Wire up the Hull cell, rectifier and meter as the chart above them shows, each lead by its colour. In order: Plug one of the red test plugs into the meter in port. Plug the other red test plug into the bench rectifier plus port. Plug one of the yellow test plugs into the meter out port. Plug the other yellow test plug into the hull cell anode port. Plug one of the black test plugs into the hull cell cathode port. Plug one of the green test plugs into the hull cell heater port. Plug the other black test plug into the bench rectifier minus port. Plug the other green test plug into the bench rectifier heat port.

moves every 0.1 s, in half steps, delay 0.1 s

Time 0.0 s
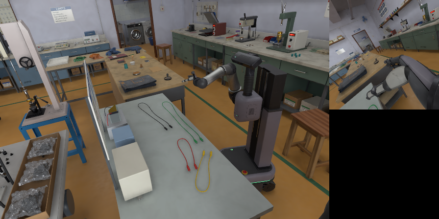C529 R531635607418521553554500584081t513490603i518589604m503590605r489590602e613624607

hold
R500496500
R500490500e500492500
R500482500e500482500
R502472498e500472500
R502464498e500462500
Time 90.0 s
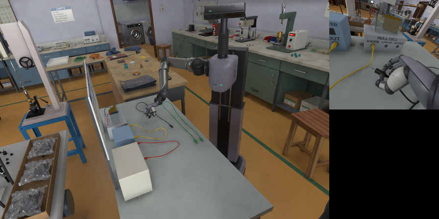C529 R457678549485584447406504533002t515528590i517547592m506538553r492535547e496605629

R401512526500568498500t502510495i500490493
R406516516500566498500t502512494i500488492
R413518507500566498500t502513494
R426518498498566498500t502514493e468548420
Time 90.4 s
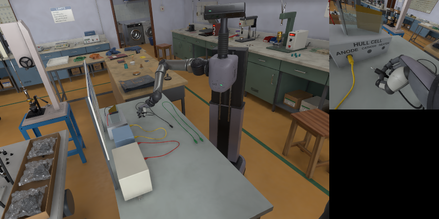C529 R440680554468584456425506566002t516528590i515547592m506538553r491536547e492609622

R437518489498566498500
R453518487498560498500i503488492
R465514488498548498500
R481508492500532500500
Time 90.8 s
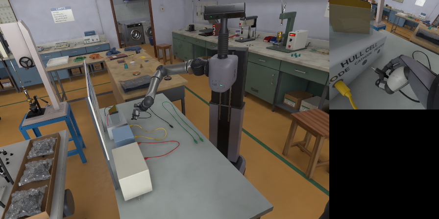C529 R427683554456584469455508589002t516528590i515547592m506538553r491536547e487617609

Rt501511495i502489494
Rt501507497i502493496
Rt500506498i501494497
Ri500493496
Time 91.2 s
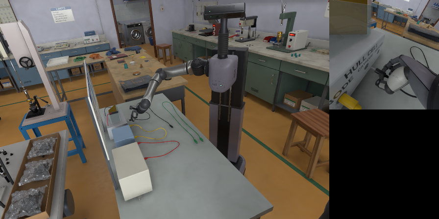C529 R425684553452584476468509594002t516528590i517547592m506538553r491536547e485620603

hold
Ri501494496
hold
R500498498500498498500
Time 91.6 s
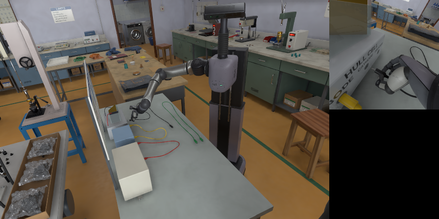C529 R425684553452584476468509594002t515527591i515547592m506538553r491536547e485620603

R496496496503496494500
R494496495503494490500
R492496495503494490500
R490496495503494492500
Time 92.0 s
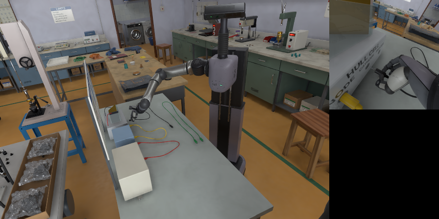C529 R424684553455586476466508594002t515527591i515547592m506538553r491536547e485620603

R490498495
R488498495
R488498495500500500500
R490498495
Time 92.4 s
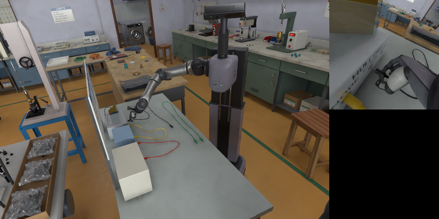C529 R422684552458588476464509593002t515527591i515547592m506538553r491536547e485620602

hold
hold
Rt502508496i502492496
Rt502509496i502491495
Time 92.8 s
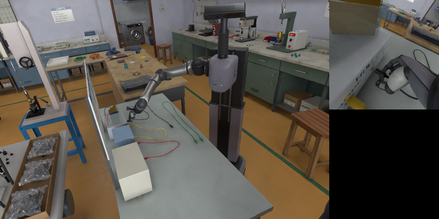C529 R421684552458588476464509593002t515527591i515547592m506538553r491536547e485620601

Rt502511495i502490494
Ri501488493
Rt502515492i502485490
R500498498t502516491
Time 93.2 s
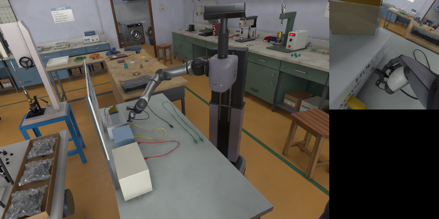C529 R421684552458587476464509593002t515528590i515547592m506538553r491536547e485620601

R496500498t503519489i504482487
R492500495t503521487i505481485
R489500493t503523486i505479483
R487498491
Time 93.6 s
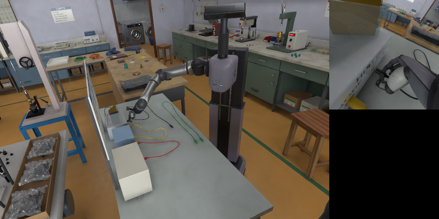C529 R421684551458588476464509593002t515528590i515547592m506538553r491536547e485620600

R487498489
R487498489
R485498486
R485498486
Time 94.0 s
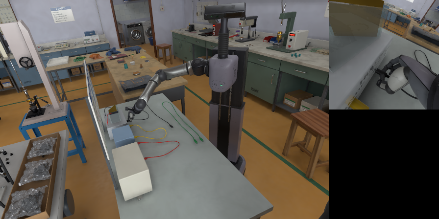C529 R419684551458588476465508593001t513529590i515547592m506538553r491536547e485621599

R483498486
R483500486
R485498486
R483498486
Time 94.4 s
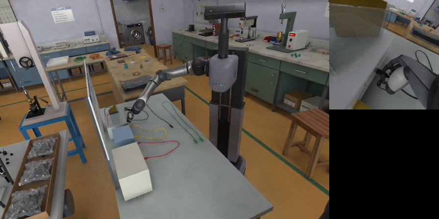C529 R418684550458588476465508593001t512529590i515548592m506538553r491536547e485621597

R498502496500500500500
R500502498
hold
hold
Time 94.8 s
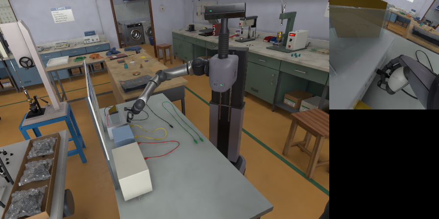C529 R418684550458588476465509593001t512530590i515548592m506538553r491536547e485621597

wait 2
R502500498
R506500501
R508500501
hold
